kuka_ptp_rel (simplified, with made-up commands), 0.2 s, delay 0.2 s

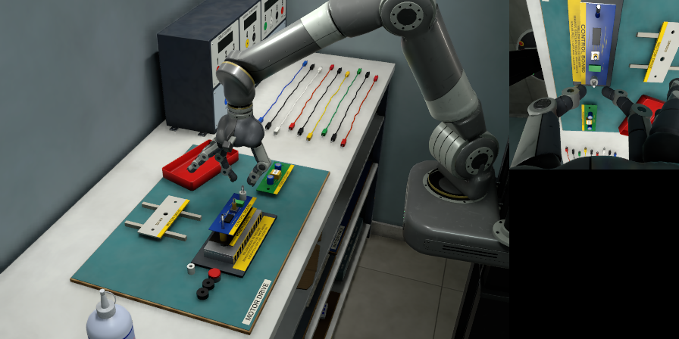R joints -33 23 -31 106 -3 65 -17, 568 60 174, 0 0 -100, 100 -10 0, 27, tips 0 -26 176, 30 125 157, 0 24 178, -30 125 157. Torso joints 859. Base. Camera 207 1214 992, 23 -80 -55, -96 -27 -1

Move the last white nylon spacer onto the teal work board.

PTP_REL {A1 0.03, A2 0.05, A3 0.01, A4 -0.06, A5 0.01, A6 0.04, A7 -0.03}
GRIP(27.1)
